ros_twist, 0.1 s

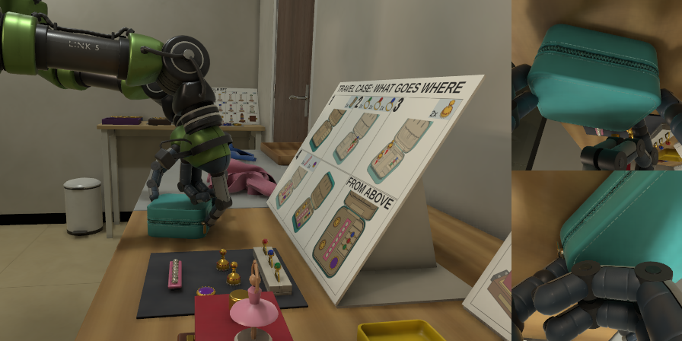R 499 -2 842, -14 27 -95, -79 55 28, 0, tips 0 -27 146, 12 -22 97, -12 -22 97. L 464 47 850, -1 -53 -85, 99 10 -8, 92, tips 0 53 145, 12 -56 147, -12 -55 147. Base. Camera 633 -632 1040, -6 98 -20, 100 7 3

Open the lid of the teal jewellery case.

right_twist: {linear: {x: -0.015, y: -0.018, z: 0.000}, angular: {x: -0.17, y: 0.03, z: -0.84}}
right_gripper: {position: 0.000}
right_thumb: {thumb_x: 0.000, thumb_y: 0.000, thumb_z: 0.000}
right_index: {index_x: 0.000, index_y: 0.000, index_z: 0.000}
right_middle: {middle_x: 0.000, middle_y: 0.000, middle_z: 0.000}
left_twist: {linear: {x: 0.000, y: 0.000, z: 0.000}, angular: {x: 0.00, y: 0.00, z: 0.00}}
left_gripper: {position: 0.077}
left_thumb: {thumb_x: 0.000, thumb_y: 0.000, thumb_z: 0.000}
left_index: {index_x: 0.000, index_y: 0.000, index_z: 0.000}
left_middle: {middle_x: 0.000, middle_y: 0.000, middle_z: 0.000}
cmd_vel: {linear: {x: 0.000, y: 0.000}, angular: {z: 0.00}}
